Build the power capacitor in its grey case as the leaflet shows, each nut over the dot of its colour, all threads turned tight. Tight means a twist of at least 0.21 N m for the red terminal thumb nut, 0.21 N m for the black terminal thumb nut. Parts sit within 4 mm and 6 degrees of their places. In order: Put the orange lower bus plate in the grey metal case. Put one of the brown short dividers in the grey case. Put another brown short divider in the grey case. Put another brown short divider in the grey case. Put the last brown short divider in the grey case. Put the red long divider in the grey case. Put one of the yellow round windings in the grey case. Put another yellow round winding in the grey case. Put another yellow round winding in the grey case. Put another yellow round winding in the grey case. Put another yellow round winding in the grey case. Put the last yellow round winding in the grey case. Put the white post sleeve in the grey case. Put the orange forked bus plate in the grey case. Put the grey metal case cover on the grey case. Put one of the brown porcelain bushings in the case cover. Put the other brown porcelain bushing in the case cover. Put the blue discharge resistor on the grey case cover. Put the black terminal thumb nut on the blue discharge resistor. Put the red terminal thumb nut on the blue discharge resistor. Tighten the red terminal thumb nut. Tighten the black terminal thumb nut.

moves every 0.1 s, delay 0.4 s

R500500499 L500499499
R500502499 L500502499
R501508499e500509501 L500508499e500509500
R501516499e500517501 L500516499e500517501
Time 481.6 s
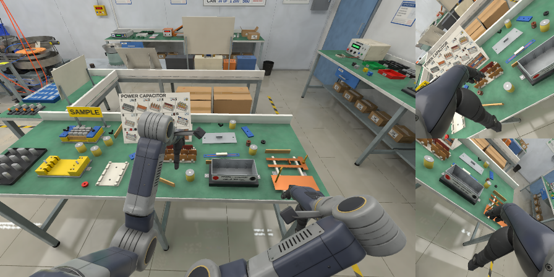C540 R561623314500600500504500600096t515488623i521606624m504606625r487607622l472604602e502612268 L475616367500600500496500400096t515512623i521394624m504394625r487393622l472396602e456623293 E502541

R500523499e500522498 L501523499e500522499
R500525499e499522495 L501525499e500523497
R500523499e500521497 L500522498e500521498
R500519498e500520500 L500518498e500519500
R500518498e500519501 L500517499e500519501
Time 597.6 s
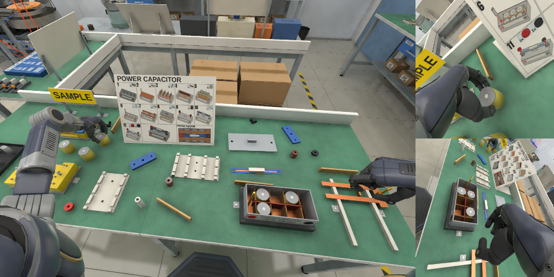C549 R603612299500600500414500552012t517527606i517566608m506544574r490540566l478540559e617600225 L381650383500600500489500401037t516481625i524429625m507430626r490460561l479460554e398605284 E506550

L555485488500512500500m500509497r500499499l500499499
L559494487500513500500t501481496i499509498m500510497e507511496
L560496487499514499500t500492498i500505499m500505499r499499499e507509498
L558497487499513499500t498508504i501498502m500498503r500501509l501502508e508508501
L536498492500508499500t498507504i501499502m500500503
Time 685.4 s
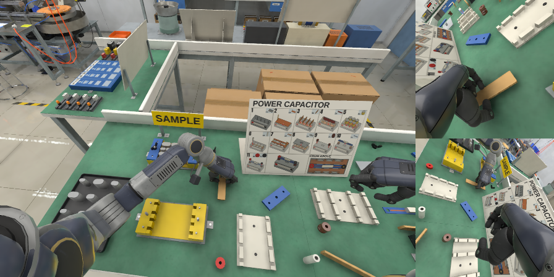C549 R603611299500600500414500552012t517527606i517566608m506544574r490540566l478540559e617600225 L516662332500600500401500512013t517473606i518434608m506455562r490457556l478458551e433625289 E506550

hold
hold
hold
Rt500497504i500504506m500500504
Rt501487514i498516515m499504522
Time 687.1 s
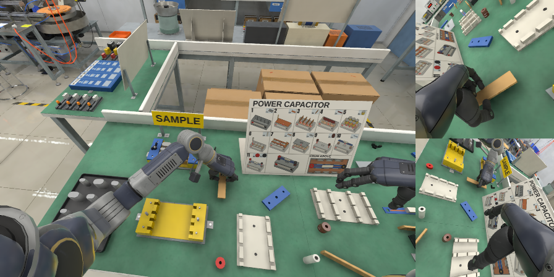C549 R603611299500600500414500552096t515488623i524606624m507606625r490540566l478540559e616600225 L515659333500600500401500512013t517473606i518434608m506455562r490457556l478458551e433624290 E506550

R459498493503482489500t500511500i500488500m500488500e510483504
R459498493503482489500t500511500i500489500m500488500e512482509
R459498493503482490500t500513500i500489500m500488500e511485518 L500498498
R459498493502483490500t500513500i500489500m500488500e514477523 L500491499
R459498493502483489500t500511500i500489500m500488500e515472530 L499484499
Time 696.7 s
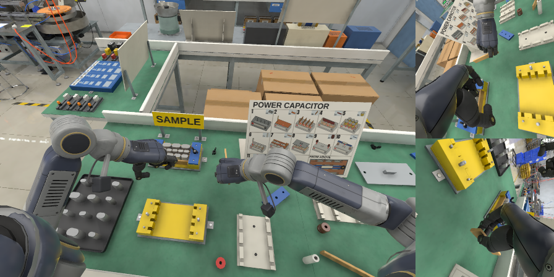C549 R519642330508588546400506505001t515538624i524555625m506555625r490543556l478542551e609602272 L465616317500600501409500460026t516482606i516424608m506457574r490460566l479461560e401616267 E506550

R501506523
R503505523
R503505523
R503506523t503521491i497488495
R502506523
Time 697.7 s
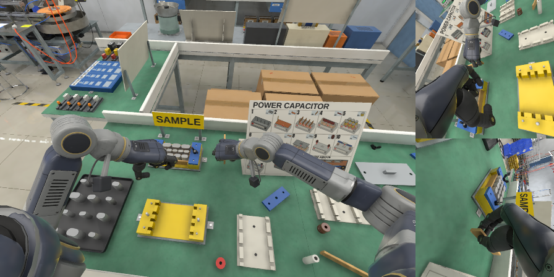C549 R519650356505588547400501510001t515538624i524554625m506555625r490543556l478542551e602600285 L465617317500600501409500460026t516482606i516424608m506457574r490460566l479461560e401616267 E506550

hold
hold
R501500498
hold
hold
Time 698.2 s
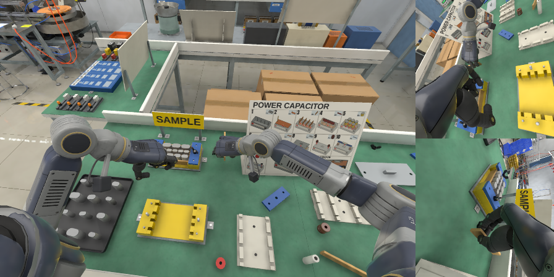C549 R519651358505588547400501510001t515538624i524554625m506555625r490543556l478542551e602600285 L465617317500600501409500460026t516482606i516424608m506457574r490460566l479461560e401616267 E506550

hold
R500505499501501501500
R500510500502502502500
R501512499503502503500
R501511499503502502500e500507493
R500508499
R500506499
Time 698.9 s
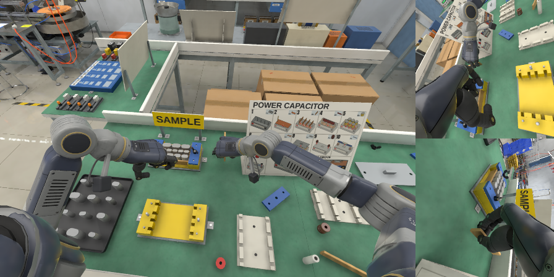C549 R519653358505588547401500511001t515538624i524554625m506555625r490543556l478542551e602602283 L465617317500600501409500460026t516482606i516424608m506457574r490460566l479461560e401616267 E506550

R500505499 L500500499
R500504499
hold
hold
Rt503516494i497491496m500493496
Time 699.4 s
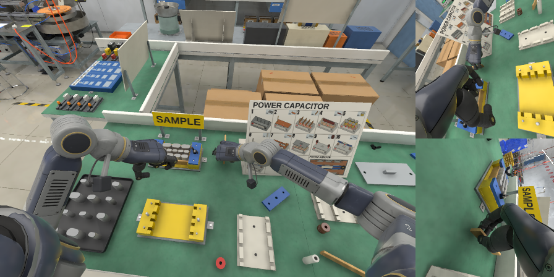C549 R519658358504587550401497513001t515538624i524554625m506555625r490543556l478542551e601604281 L465617317500600501409500460026t516482606i516424608m506457574r490460566l479461560e401616267 E506550

Rt501505499i499497499m500497499
Rt500499500i500501500m500501500
Rt500498500i501502500m500502500
Rt500497500i501503500m500504500
Rt500496500i500504500m500504500
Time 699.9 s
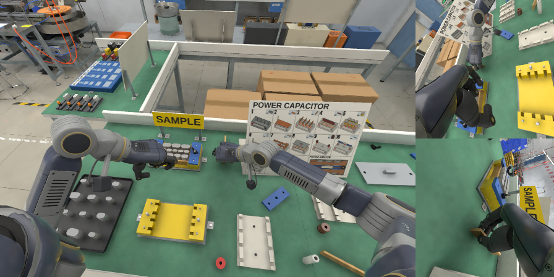C549 R519658358504587550401497513002t515538624i524554625m506555625r490543556l478542551e601605281 L465617317500600501409500460026t516482606i516424608m506457574r490460566l479461560e401616267 E506550

Rt500492500i500509500m500508500r500498504l501498503
Ri499508500l501497504
Rr500498507l500498504
Rr500500504l501498504
Rr500500503
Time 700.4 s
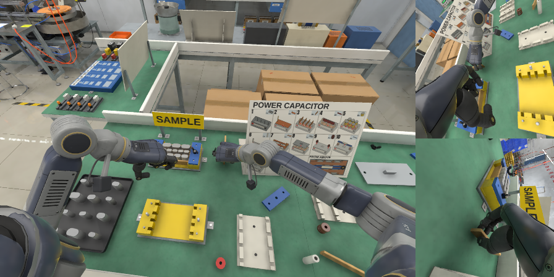C549 R519659358504587550401497513009t515534624i525558625m506559625r490543556l478542551e601605281 L465617317500600501409500460026t516482606i516424608m506457574r490460566l479461560e401616267 E506550

Rr500500502l501499503
Rr500500502
Rr500500502
Rr500500502l500500501
hold
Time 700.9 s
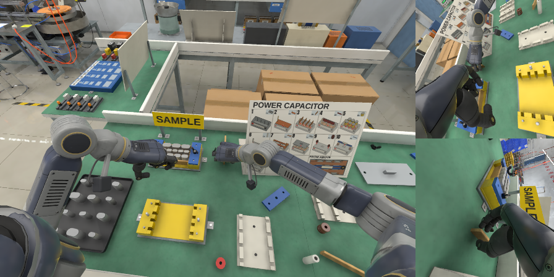C549 R519659358504587550401497513023t515528624i524566625m506566625r490541563l479538557e601605281 L465617317500600501409500460026t516482606i516424608m506457574r490460566l479461560e401616267 E506550

Rl500501501
R500494496
R500489493
R500487492
R500487492
R500487492
R500488492
R500487490
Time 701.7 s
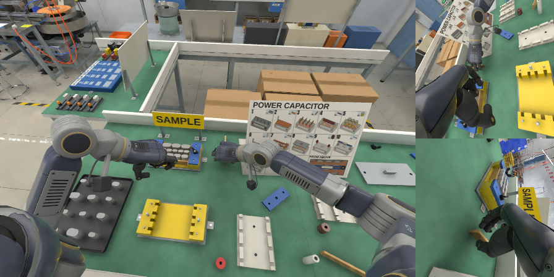C549 R519656356504586550401497513023t515528624i524566625m506566625r490541566l479539559e602604280 L465617317500600501409500460026t516482606i516424608m506457574r490460566l479461560e401616267 E506550

R500486488
R501483481
R502479474
R502477470
R504477469
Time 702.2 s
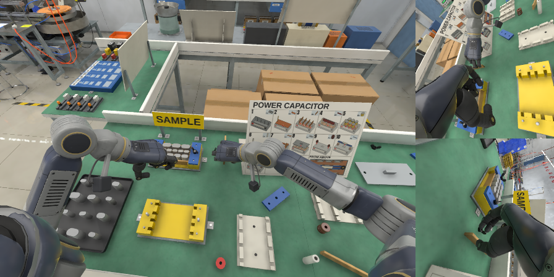C549 R519649352504586550401497513023t515528624i524566625m506566625r490541566l479539559e605603278 L465617317500600501409500460026t516482606i516424608m506457574r490460566l479461560e401616267 E506550

R508477469e514493485
R513478471499500500500e517490482
R523480472496503501500e519488475
R533481473493505502500
R542484477491506503500
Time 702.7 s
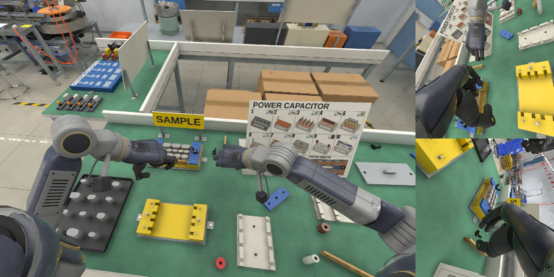C549 R520638339504586550401497513023t515528624i524566625m506566625r490541566l479539559e609603272 L465617317500600501409500460026t516482606i516424608m506457574r490460566l479461560e401616267 E506550

R547487481491507503500
R549489483491507502500
R549489483491507502500
R550489484490507502500
R550489484491507502500
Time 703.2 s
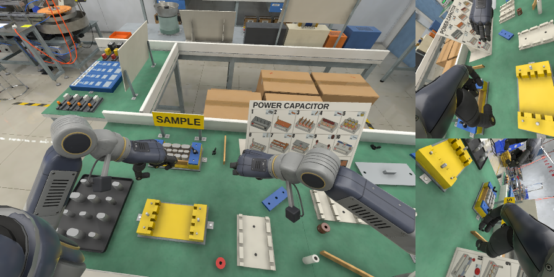C549 R537627323504591541402495521023t515528624i524566625m506566625r490541566l479539559e622594250 L465617318500600501409500460026t516482606i516424608m506457574r490460566l479461560e401616267 E506550

R550489484491507503500e500487465
R550489484491507503500e499486470
R550489484491507502500e498487475
R550489484491507502500e498487480
R550489484491507502500e499486484 L500500499
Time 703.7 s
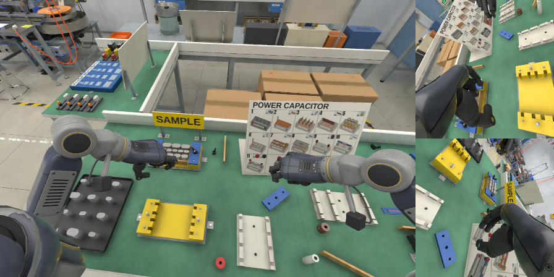C549 R561622314505596527406495533023t515528624i524566625m506566625r490541566l479539559e624588231 L465617318500600501409500460026t516482606i516424608m506457574r490460566l479461560e401616267 E506550

R549489484491507502500e500486488
R544490485492506502500e501486493
R536492488494505502500e501488496
R520495493496503501500
R506498497
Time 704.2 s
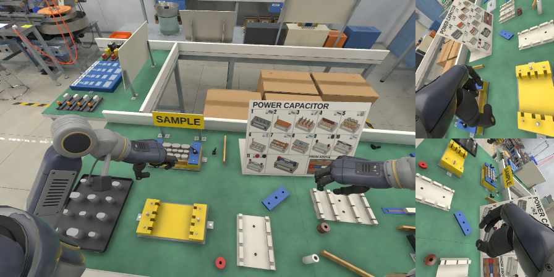C549 R591616304502600508412498547023t515528624i524566625m506566625r490541566l479539559e622580215 L465617318500600501409500459026t516482606i516424608m506457574r490460566l479461560e401616268 E506550

hold
hold
hold
hold
R499500500
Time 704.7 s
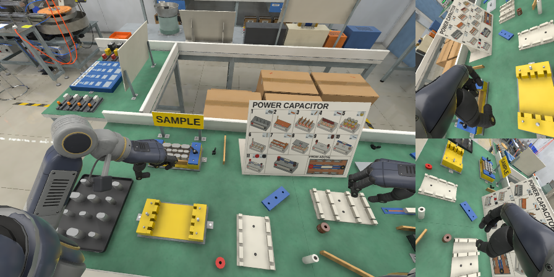C549 R604613299499600500415499552023t515528624i524566625m506566625r490541566l479539559e622577214 L465617318500600501409500460026t516482606i516424608m506457574r490460566l479461560e401616268 E506550

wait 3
Lt500500501i500499502m500500501
Lt501504508i500493510m499499512
Lt502514515i501482516m498485535
Lt499524516i505475514m499463547
Lt499525509i507479507m501442538
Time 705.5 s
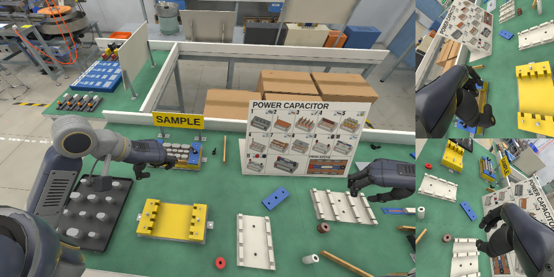C549 R603613299500600500415500552023t515528624i524566625m506566625r490541566l479539559e623577214 L465617318500600501409500460027t516482607i516424608m506457574r490460566l479461560e401616268 E506550

Lt499516502i506492502m502457519
Lt499508498i504497499m501472502
Lt499503499m500488499
hold
hold
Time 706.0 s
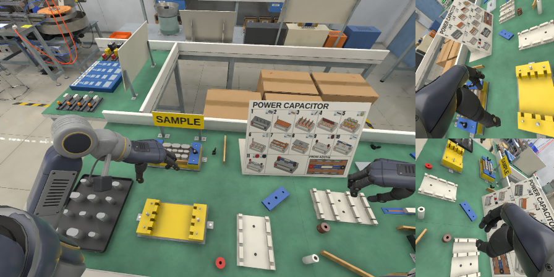C549 R603613299499600500415500552023t515527624i524566625m506566625r490541566l479539559e623577214 L465617318500600501409500460094t516510624i522396625m506406626r490460566l479461560e401616268 E506550

hold
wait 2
L517503491500503499500t500490502i500509502m500505500
L535506483500505499500t500483502i500516502m500512500e508503513
L548507478500506500500t500485501i500515501e511503522
L554508476500507500500t500490500i500510500m500511500e517503529
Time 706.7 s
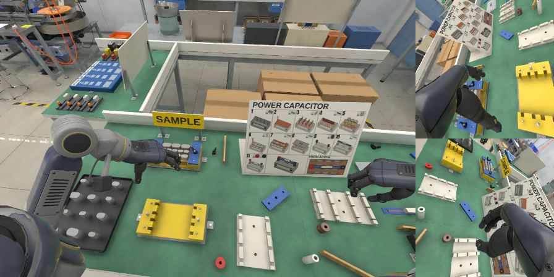C549 R603613299499600500415500552023t515528624i524566625m506566625r490541566l479539559e623577214 L465617318500600501409500460096t515513623i524395624m506394626r490460566l479461560e401616268 E506550

L557509474500508500500t500491500i500509500m500512500
L557509473500508500500t500488500i500510500m500512500
L556509473500508499500t500488500i500510500m500512500
L556510474500508499500t500490500i500511500m500512500
L557510474500508499500t500493500i500506500m500507500
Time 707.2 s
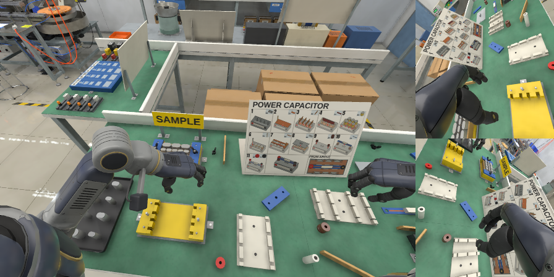C549 R603613300500600500415500552023t515528624i524566625m506566625r490541566l479539559e623576214 L491621306499600500404499471068t515494625i524413626m506410626r490460566l479461560e409618281 E506550

L557509474500507499500t500498500i500505500m500506500
L556509475500507499500t500501500m500501500e550493525
R499499499 L556509475500508499500t500496499i499504499m500504499r500500499l500500499e551491521
L556509475500508499500t500498500i500500499m500502500r499500500l500501500e553491515
L557509474500507499500r500500501e553490509
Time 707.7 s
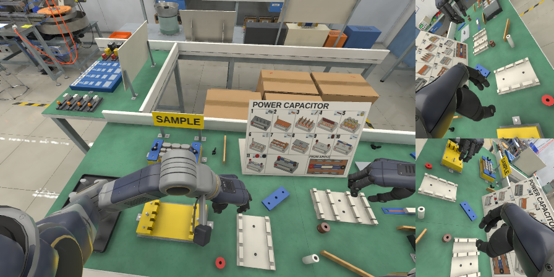C549 R603613299500600500415500552023t515528624i524566625m506566625r490541566l479539559e622576214 L522626292499600500401499486039t515480625i524426626m506425626r490460566l479461560e433617300 E506550

L557509475500507499500i500498500r500500501e552488504
L556510476500507498500e551487500
L554512476500508498500
L550514478500507499500
L532519486500504499500
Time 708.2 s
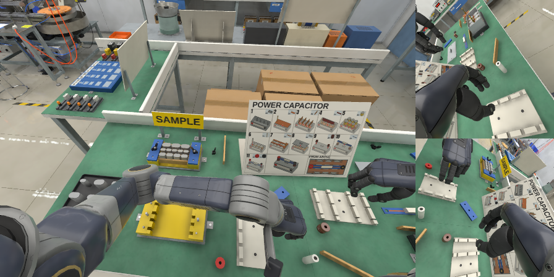C549 R603613299500600500415500552023t515528624i524566625m506566625r490541566l479539559e622576214 L554632278499600500400499501036t515479625i524428625m506428626r490460567l479461560e462611307 E506550

L514522495
L503514499
L499504500
hold
hold
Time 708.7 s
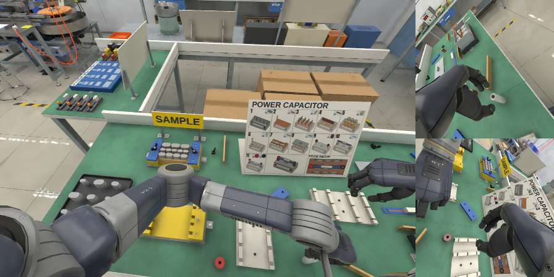C549 R603613300499600500415499552023t515528624i524566625m506566625r490541566l479539559e622576214 L574640269499600500401499511036t515479625i523427625m506428626r490460567l479461560e479607304 E506550

hold
hold
L499499501
hold
L499499500
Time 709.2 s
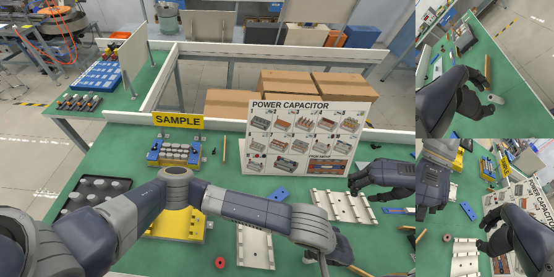C549 R603613299499600500415499552023t515528624i524566625m506566625r490541566l479539559e622576214 L575642269500600500401500510036t515479625i523427625m506428626r490460567l479461560e479609303 E506550

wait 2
L499503498t500493500i500504501m500505500
L499508498501500500500
L499510498i500505500m500506500
L499509499t500494500i500507500m500506500
L499509499t500495500i500507500m500506500
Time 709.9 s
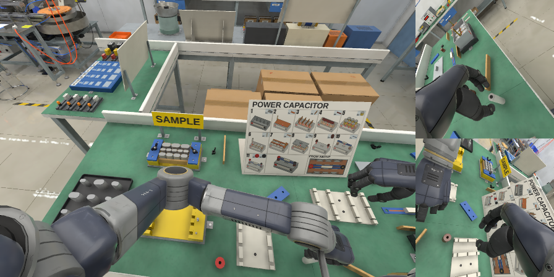C549 R603613299499600500415499552023t515528624i524566625m506566625r490541566l479539559e622576214 L575642269500600500401500510036t515479625i523427625m506428626r490460567l479461560e479609303 E506550

L499509499t500495500i500506500m500506500
L499505499t500494500i500507500m500506500
Lt500494500i500507500m500506500
Lt500498499i500503499m500501499
Lt500491497i499503498m500503498r500500499l500499499
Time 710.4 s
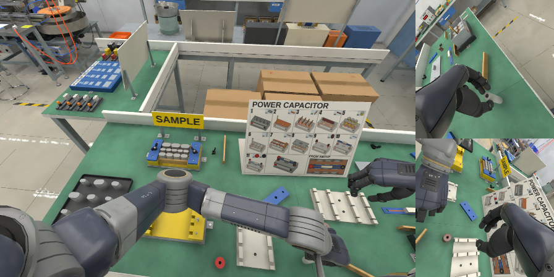C549 R603613299499600500415499552023t515528624i524566625m506566625r490541566l479539559e622576214 L575648269500600500401500510017t515469625i523437626m506438626r490460567l479461560e478611301 E506550

Lt501484494i499505497m500505496r500500497l501500498
Lt502480493i498508497m500508496l501500497
Lt502482494r500500497l501500497
Li498509497r500500497
L499497500r500500497l501500497
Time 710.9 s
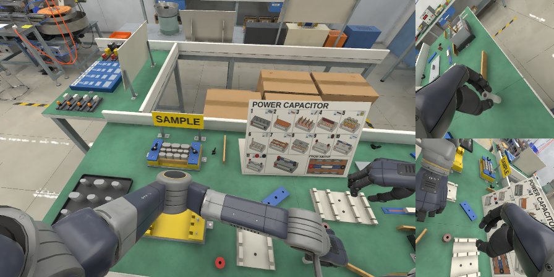C549 R603613299499600500415499552023t515528624i524566625m506566625r490541566l479539559e622576214 L575648269500600500401500510012t515467625i524440626m506441625r490460566l479461560e478611301 E506550

L497485501r500500497e501493506
L492473503500499499500e499490509
L475470511500492500500r500499497l500500498e485498510
L458472520500485500500e470507508
L449476526500482500500e462511505
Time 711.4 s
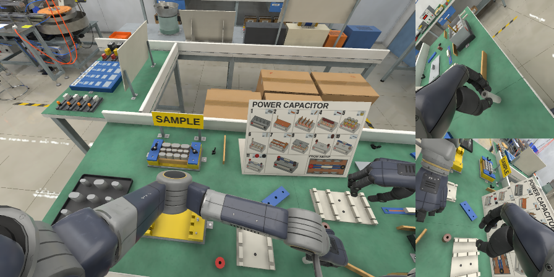C549 R603613299499600500415499552023t515528624i524566625m506566625r490541566l479539559e622576214 L575648269500600500401500510009t515465624i524440625m506441625r490460561l479461555e478610302 E506550

L446479527500481500500r500499498l500499499e460510502
L446480527500481500500e461510499
L446480527501481501500e463508498
L446480527501481501500r499499499l500499499e465506496
L445480527500481501500e466505494
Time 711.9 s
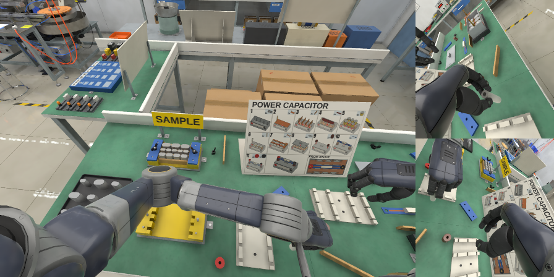C549 R603613299499600500415499552023t515528624i524566625m506566625r490541566l479539559e622576214 L557633279501600500401501488009t515465624i524440625m506441625r490460558l479461553e462613306 E506550

L445481528500481501500e467504493
L445481528500481501500r500498499l500499500e469502492
L445480527500481501500e471500492
L446480527500481500500e470497494
L446480528501481500500e460484503
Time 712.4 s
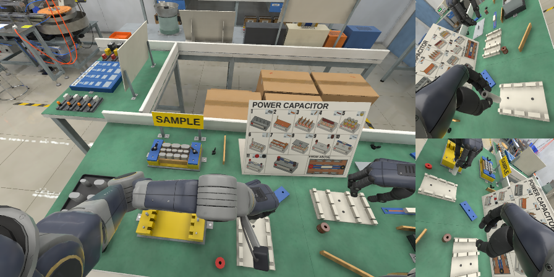C549 R603613299499600500415499552023t515527624i524566625m506566625r490541566l479539559e622577214 L530623292502600501410502457009t515465624i524440625m506441625r490458556l479459551e445617303 E506550

L445480528501482501500e448469507
L445480528500482501500e440459502
L445480528500481500500e437454491
L446482526500481500500e439454480
L450486524500482500500e451464472
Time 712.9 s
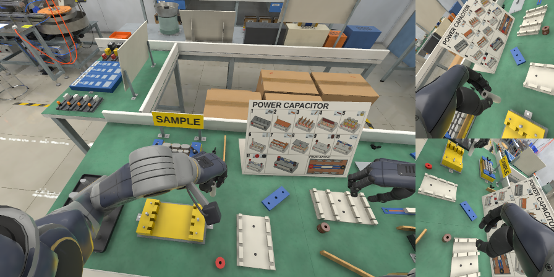C549 R603613299499600500415499552023t515528624i524566625m506566625r490541566l479539559e622576214 L498611310502600502433503426009t515465624i524440625m506441625r490457556l478458551e420611300 E506550

L466501516500488500500e473489471
L484515508500495500500e490509475
L495513503
hold
hold
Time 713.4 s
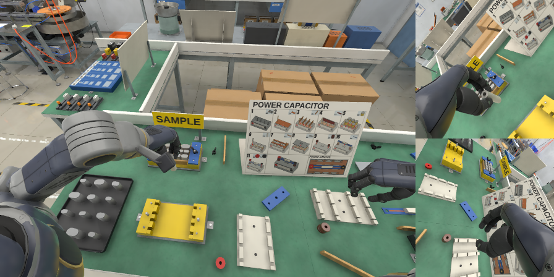C549 R604613299499600500415499552023t515528624i524566625m506566625r490541566l479539559e623577214 L471603324501600503462503407009t515465624i524440625m506441625r490457556l478458551e393594289 E506550

hold
hold
hold
L499500498
hold
L499500499500499500500
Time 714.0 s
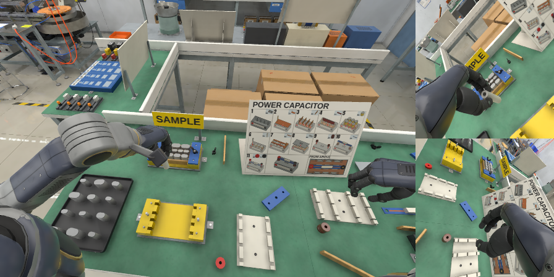C549 R603613299500600500415500552023t515528624i524566625m506566625r490541566l479539559e623576214 L468607326501600503464503407009t515465624i524440625m506441625r490457556l478458551e392596285 E506550

hold
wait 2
B494496500
B484490500
B472482500
B462476499
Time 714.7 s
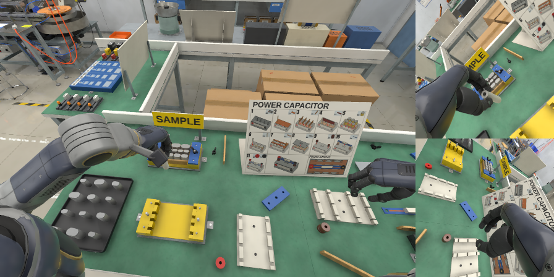C549 R603613299500600500415500552023t515527624i524566625m506566625r490541566l479539559e623576214 L468607325501600502465503406009t515465624i524440625m506441625r490457556l478458551e392596285 E506550

B455471499
B450469499
B449468500
B450468500
B453470499
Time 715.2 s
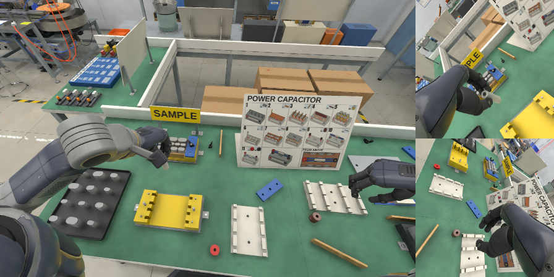C550 R604613298500600500415500552023t515528624i524566625m506566625r490541566l479539559e623576212 L468607324501600502465503406009t515465624i524440625m506441625r490457556l478458551e392596283 E506550

B459474499
B468480500
B478486500
B489493500
B498496500
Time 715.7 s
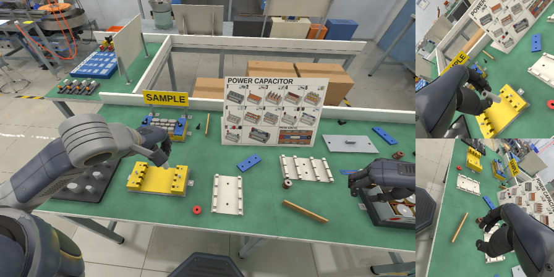C549 R603613300499600500415499552023t515528624i524566625m506566625r490541566l479539559e622576215 L468607326501600503465503406009t515465624i524440625m506441625r490457556l478458551e392596286 E506550

B501493500
B501486500
B500479500
B500472500
B499466499
